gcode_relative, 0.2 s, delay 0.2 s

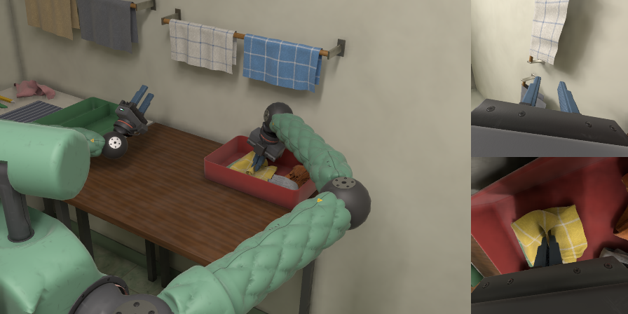R 952 74 32, 0 34 -94, -1 -94 -34, 3. L 856 445 228, 82 2 58, 58 1 -82, 35. Camera -357 -710 903, 73 48 -48, 56 -83 2

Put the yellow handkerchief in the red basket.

T1 G91 G1 X0.0 Y-0.2 Z-3.6 A0.0 B0.0 C0.0 S3.5
